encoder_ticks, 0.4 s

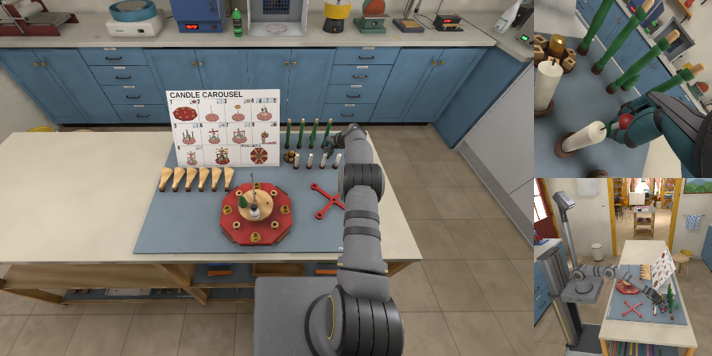R joints 9 72 -12 45 43 35 -49, 698 -101 34, 0 0 -100, 98 18 0, 8, tips 13 27 104, 20 49 105, 5 48 105. Torso joints 576. Base. Head 0 52. Camera 16 159 721, 62 0 -78, 0 -100 0
2149,2868,1908,2555,2540,2444,1488,8,13,27,104,20,49,105,5,48,105,576,0,0,2048,2049,2635

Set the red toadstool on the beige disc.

2151,2789,1928,2614,2533,2478,1436,0,14,37,101,19,44,103,5,43,103,576,0,0,2048,2048,2635
